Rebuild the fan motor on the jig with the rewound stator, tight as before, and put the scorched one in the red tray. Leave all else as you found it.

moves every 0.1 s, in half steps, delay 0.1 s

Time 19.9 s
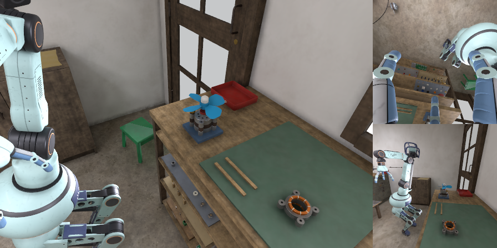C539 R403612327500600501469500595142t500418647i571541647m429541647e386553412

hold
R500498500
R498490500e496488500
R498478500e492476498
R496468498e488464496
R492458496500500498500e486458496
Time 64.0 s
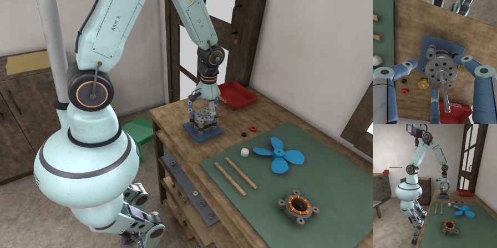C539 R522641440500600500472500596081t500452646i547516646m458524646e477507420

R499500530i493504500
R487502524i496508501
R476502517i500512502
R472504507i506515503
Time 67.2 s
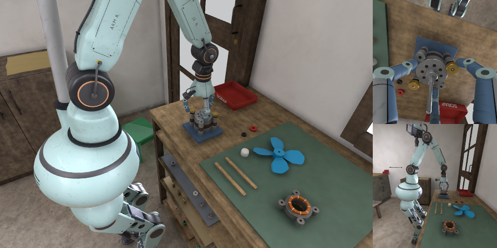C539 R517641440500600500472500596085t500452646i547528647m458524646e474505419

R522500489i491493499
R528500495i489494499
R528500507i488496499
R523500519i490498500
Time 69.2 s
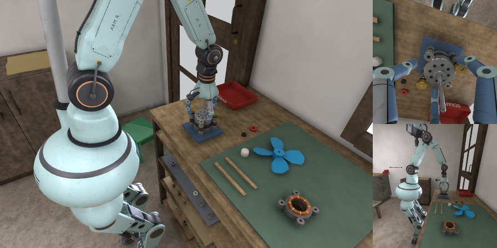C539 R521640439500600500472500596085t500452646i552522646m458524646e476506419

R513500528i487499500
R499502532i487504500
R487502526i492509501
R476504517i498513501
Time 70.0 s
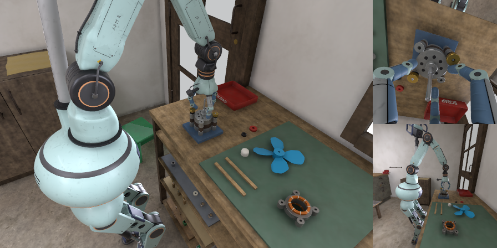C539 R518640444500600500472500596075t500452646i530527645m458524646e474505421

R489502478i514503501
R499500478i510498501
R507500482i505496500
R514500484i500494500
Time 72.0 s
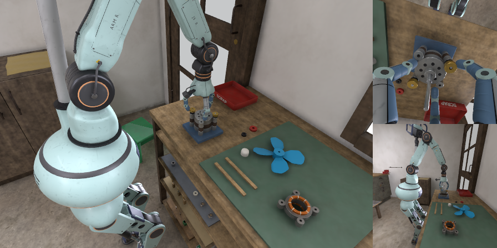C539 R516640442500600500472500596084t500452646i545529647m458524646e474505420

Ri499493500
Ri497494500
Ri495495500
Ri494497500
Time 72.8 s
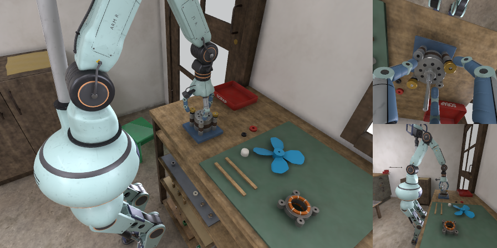C539 R515640443500600500472500596080t500452646i543521647m458524646e473504420

R502502510500546500500i494501500
R512502512500568500500i498502500
R516502512500578500500i499502500
R518502513502582500500i502502500
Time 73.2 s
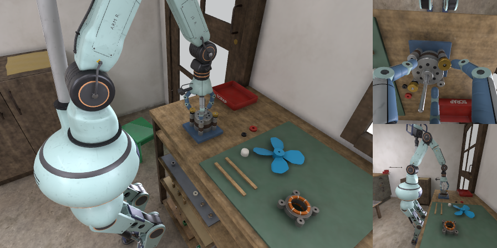C539 R516641445500600499516500599078t500452646i539523647m458524646e474505421

R516504514502584500500i503501500
R516504512500580500500i503501500
R516502512500572500500
R510500508500550500500
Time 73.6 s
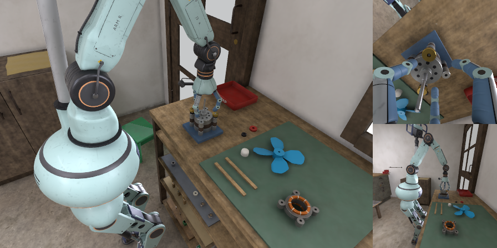C539 R519641447500600500564500577080t500452646i541524647m458524646e477507423

R504500504500522500500
hold
hold
hold
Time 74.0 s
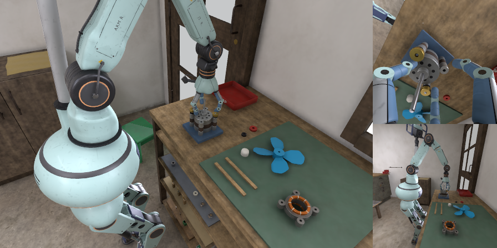C539 R520641448500600500575500566080t500452646i542524647m458524646e477508423

R510500494
R522500487500502500500
R525500475
R521500463
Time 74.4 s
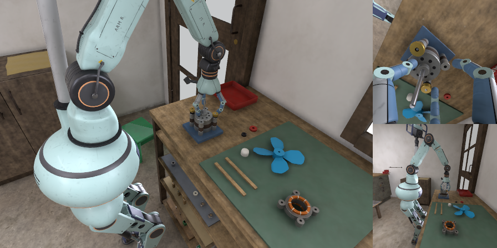C539 R524641446500600500576500565080t500452646i542524647m458524646e479508422

R503500458
R483500464
R476500485
R476500507
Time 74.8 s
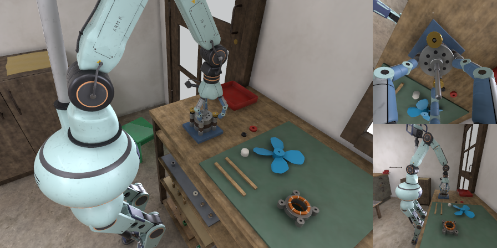C539 R522641439500600500576500565081t500452646i542524647m457525647e477507419

R489500520
R501500524m504499500
R503500528m508499500
R497500532m511499500
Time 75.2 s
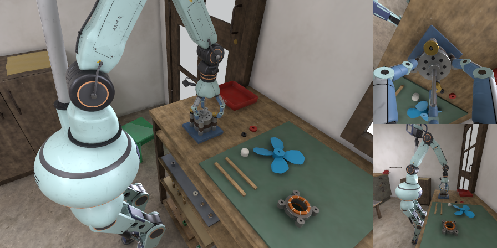C539 R521641443500600499576500565086t500452646i542524647m447523646e477507421

R495500524m514498500
Rm519496500
Rm518495499
Rm515494499
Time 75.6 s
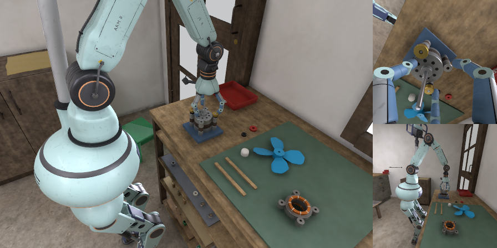C539 R521641446500600500576500565079t500452646i542524647m462527646e477507422

Rm511493499
Rm506496499
R492502500m501497500
R478500505m498499500
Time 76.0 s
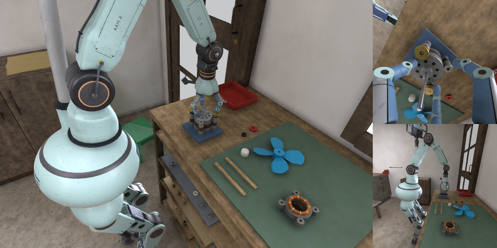C539 R520641446500600500576500565074t500452646i542524647m469524645e477507422

R472500499m495499501
R474500489m493499501
R487500478m492501501
R499500472m492501500
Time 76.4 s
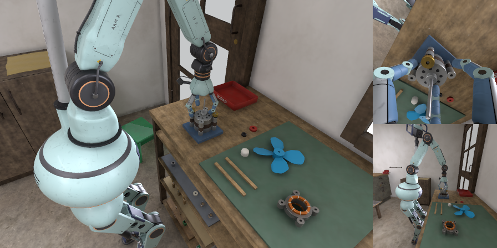C539 R515641444500600500576500565075t500452646i542524647m466523646e474505421

R511500476m491501500
R521500481m488502501
R526502491m487505501
R528502501m488508501
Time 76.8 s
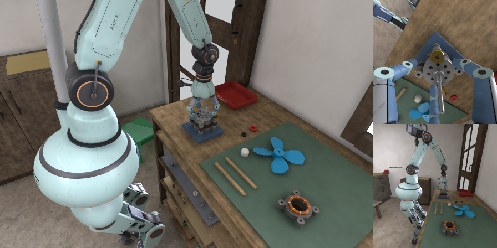C539 R518641440500600500576500565078t500452646i542524647m458518646e475505419

R524502509m490509500
R518500515m494507500
R513500520m499509500
R505500522m503504500
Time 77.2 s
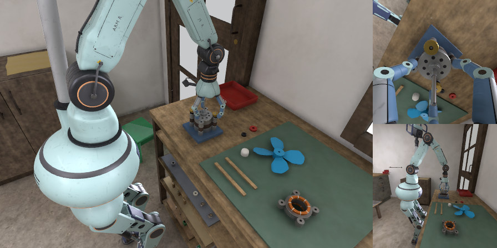C539 R522641442500600499576500565086t500452646i542524647m448525646e477507421

R497500520m506503500
R489500518m508501500
R480500513m509499500
R476500507m509496500
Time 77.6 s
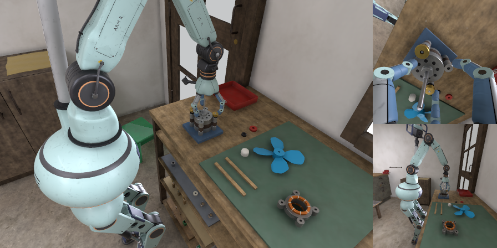C539 R519641446500600499576500565084t500452646i542524647m455532646e476507422

R474500497m508494500
R476500485m506494500
R487500476m504495501
R499500472
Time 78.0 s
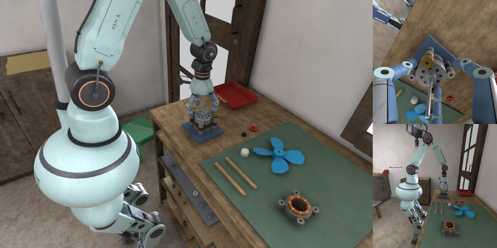C539 R515641443501600500575500566076t500452646i542524647m468528646e474505421

R511500474m497496501
R519502479m492497501
R526502489m487499501
R528502497m482502502
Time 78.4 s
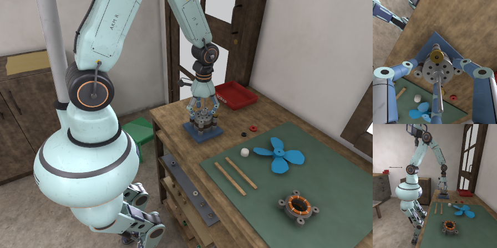C539 R518641440500600499576500565069t500452646i542524647m471515645e475505419

R528504505m479506502
R524504513m479511502
R517502522m482513501
R507500524m491512500
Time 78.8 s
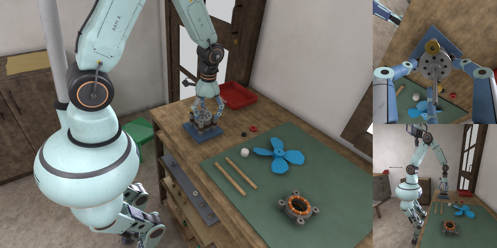C539 R522641442500600499576500565085t500452646i542524647m448518646e477507421

R497500522m499509500
R489500518m503504500
R482500513m507502500
R476500507m512500501
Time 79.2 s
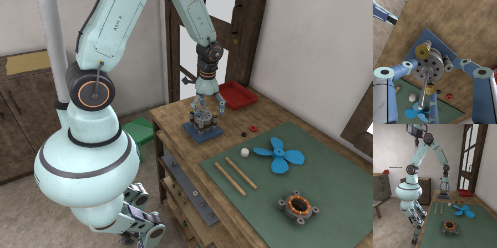C539 R520641446500600499576500565090t500452646i542524647m444531646e476507422

R474500497m515497501
R474500487m516492501
R481500477m516490500
R495500468m509486500
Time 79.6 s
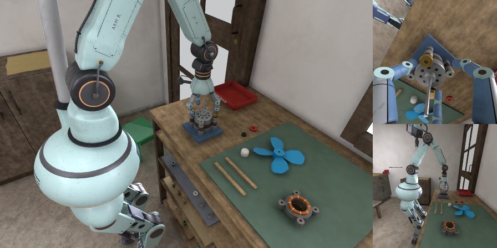C539 R515641444500600500575500566080t500452646i542524647m465533646e474505421

R507500470m504485500
R517500479m497489500
R524502489m492495501
R526502497m489499501
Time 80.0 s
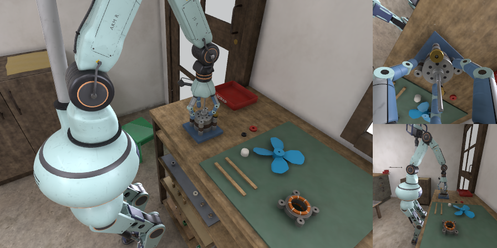C539 R518641440500600499576500565070t500452646i542524647m470514644e475505419

R524502505m487504502
R522502513m485509502
R517502520m486515503
R509502524502498500500m488519503
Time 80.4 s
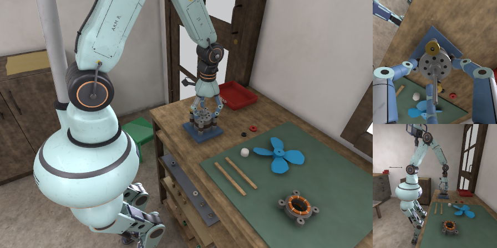C539 R521641442500600499576501565078t500452646i542524647m456508645e477507420

R501502524m494521502
R493502524m504518501
R490500516m510510500
R494500506m512502500
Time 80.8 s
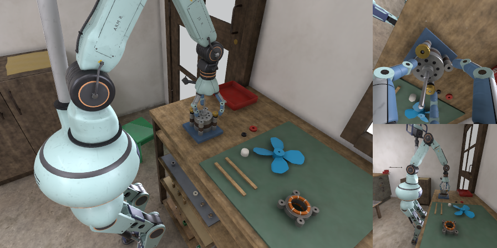C539 R520641446500600500576500565087t500452646i542524647m451532647e476507422

Rm510498500
R500500500m506494500
Rm505494500
R492500500m504494500
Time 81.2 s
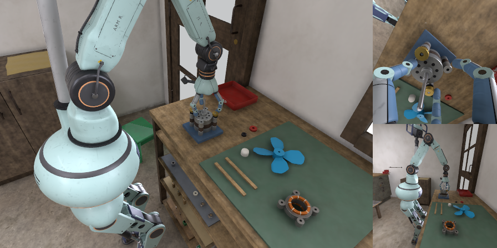C539 R520641446500600500576500566082t500452646i542524647m458529646e476507422

R482500501m503494500
R476500495m502494500
R476500487m500494500
R485500478
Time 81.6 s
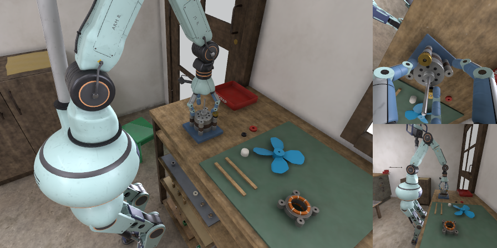C539 R516641445500600500575500566078t500452646i542524647m463526646e474505421

R499500470m496495500
R511502472m493496500
R519502479m490498501
R526502491m489501501
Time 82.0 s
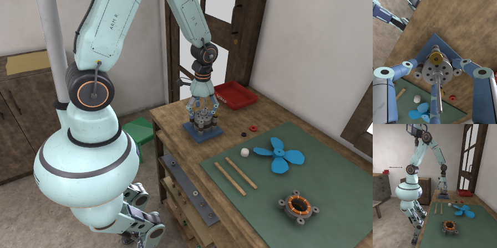C539 R517641440500600500575500566074t500452646i542524647m464517645e474505419

R526502499m489505501
R524502509m490505501
R518500515m493506501
R513500520m497506500
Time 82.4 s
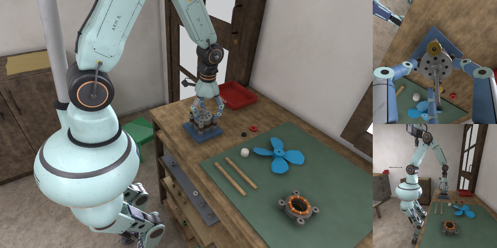C539 R521641442500600500576500565083t500452646i542524647m449517647e477506420

R505500522m501508500
R497500522m505507500
R489500520m510505501
R482500517m513502501
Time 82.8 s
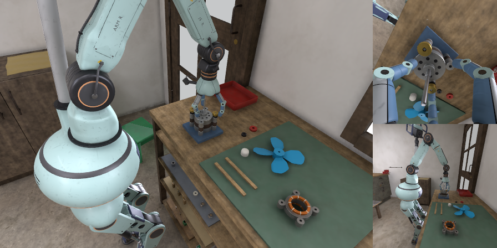C539 R520641446500600500576500565089t500452646i542524647m445529646e477507422

R474500509m517499500
R472500497m518496500
R474500487m515493499
R483500476m511494499
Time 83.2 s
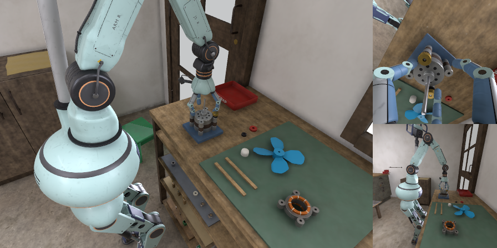C539 R516641445500600500575500566080t500452646i542524647m463531646e474505421

R497500470m505494500
R511500476m500496500
R520502483m495497501
R524502491m489499502
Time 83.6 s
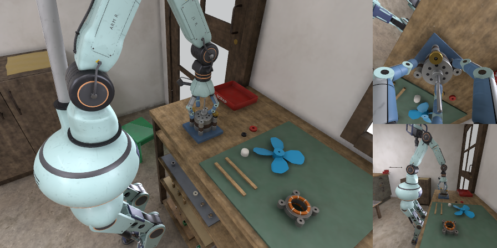C539 R517640441500600500575500566070t500452646i542524647m476522644e474505419

R526502497m484502503
R526502505m478506504
R524504513m474510504
R521504519m473516504
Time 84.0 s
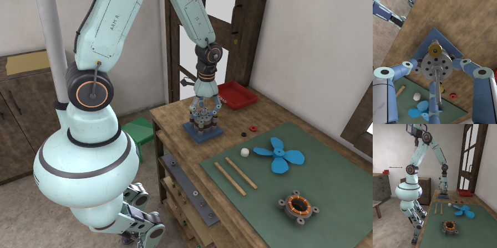C539 R520640441500600500576500565069t500452646i542524647m469507644e476506420

R513506524m475523503
R503506526m484525501
R493502524m497518499
R482498517m504506499
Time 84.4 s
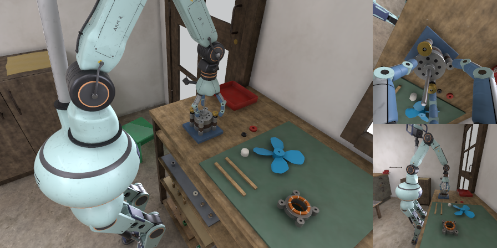C539 R520641446500600500576500565091t500452646i542524647m444532646e476507422

R476498507m512495500
R476500497m513492501
R476502487m515488501
R481500477m515487500
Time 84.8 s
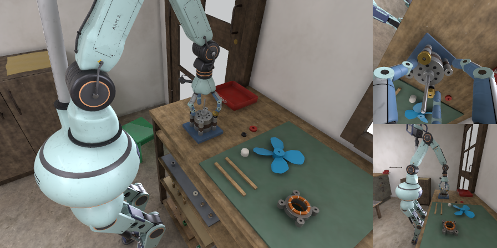C539 R516640445501600500575499566084t500452646i542524647m458535646e474505421

R493500468m509484499
R505500470m502483499
R517502479m496489500
R524502491m493496501
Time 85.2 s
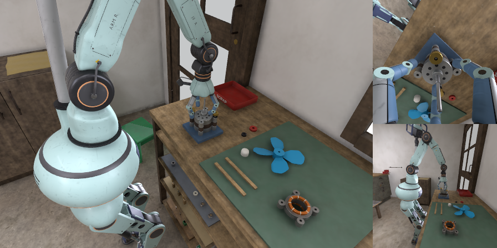C539 R517640440500600500575500566072t500452646i542524647m467516645e474505419

R526502499m492501502
R522502507m491504502
R518502513m492509502
R513500520m494512501
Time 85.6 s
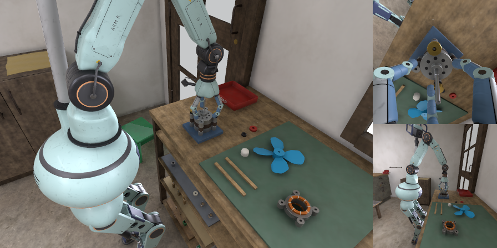C539 R521640441500600500576500565079t500452646i542524647m455513646e476506420

R505500524m499512501
R495500524m505510501
R487502520m508504500
R486500512m509499500
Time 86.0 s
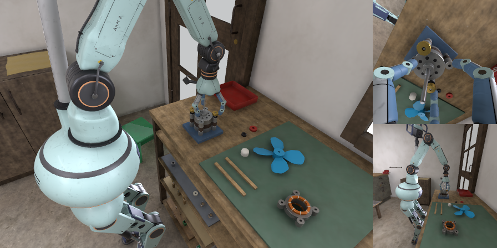C539 R520640446500600500576500566085t500452646i542524647m453530647e476507422

R492500504m508496500
Rm507495500
Rm504495500
hold
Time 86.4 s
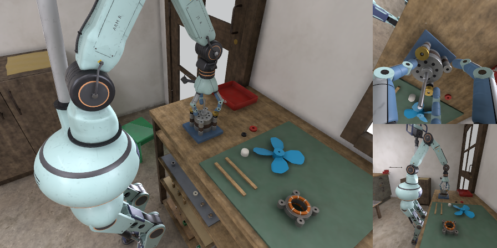C539 R520640446500600500575500566079t500452646i542524647m461527647e476507422

Rm501496500
Rm500495500
Rm499495500
Rm498495500
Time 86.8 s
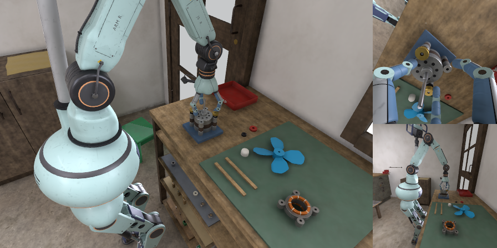C539 R520640446500600500575500566078t500452646i542524647m462526647e476507422

R500496502t500509495i490494491m509490488
R502486508t500512491m509491488
R506480502500504500500t500512490i488493487m509492488
R512480486500510500500t500513490i490494492m509495494
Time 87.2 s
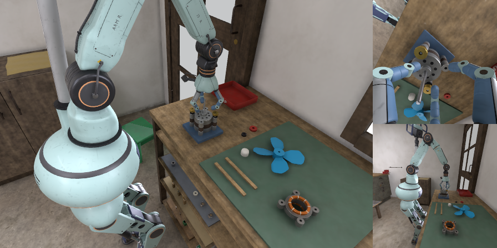C539 R521638447500600500576500565053t500464638i531518637m472516635e475506421

R517486472500516500500t500509494i491495495m503498497
R525494467500520500500i497498499m505498499
R529500471500522500500t500503500i497498500
R533506479500526500500t500501501i499500500m501500500
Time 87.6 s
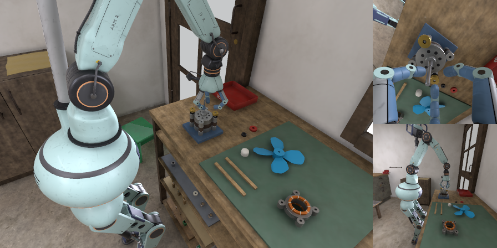C539 R526636440500600500586500552036t500473633i523513633m478513632e476506419

R530512487500528500500t500495502i495497498m503498498
R522518493500524500500t500502500i499500500m500499501
R514522496498518500500t500503499m500500501
R504526498
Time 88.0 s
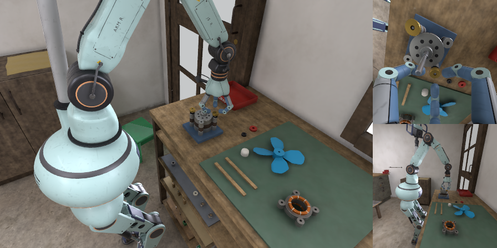C539 R531640439499600500593501537034t500474633i521513633m478513633e481509419

R500522500
R500518500
R500510500
hold
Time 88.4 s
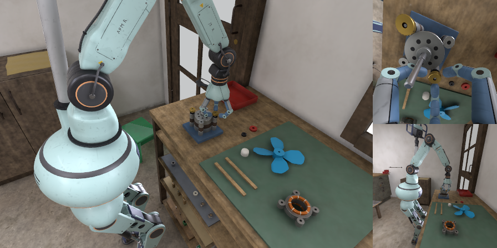C539 R531643439500600499593501537034t500475633i521513633m478513633e483511420

hold
hold
Rt500511500i490494500m510494500
hold
Rt500510500i490494500m510494500
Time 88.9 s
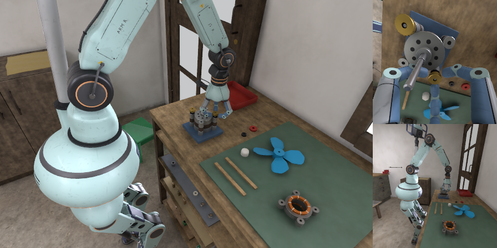C539 R530643439500600499593501537019t500483634i515509634m484509634e483510420

Rt500498499i499499498m502499498
Rt500500496i496497494m505497494
Rt500503495i492495492m508495492
R500500502500484500500
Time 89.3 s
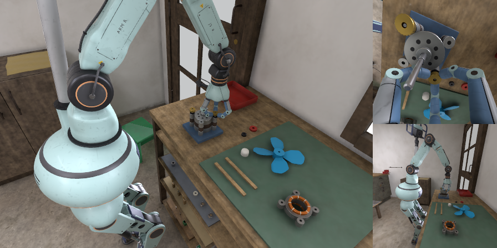C539 R531644439500600499592501539018t500482631i515508631m485508632e483511420

R500500500500454500500i493497496
R500500500500432500500i494497497m507497496
R500498500500426500500
R498498500500426500500
